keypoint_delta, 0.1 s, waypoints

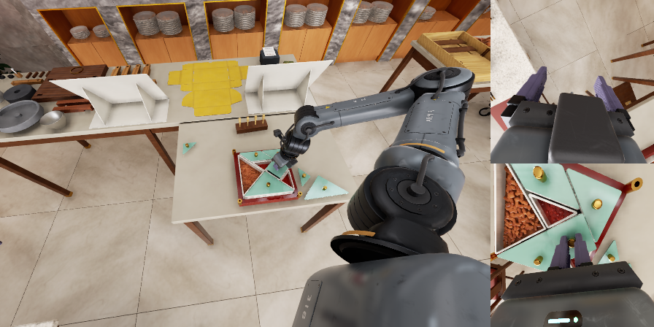R 143 681 409, -12 98 16, 80 0 60, 15. L -647 489 29, -44 87 24, 48 0 88, 94. Base. Head -61 58. Camera 773, 0 85 52, 100 0 0

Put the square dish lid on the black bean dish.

R500505500511501509489501491 L499499501502501497502500497 B500500500 E503500
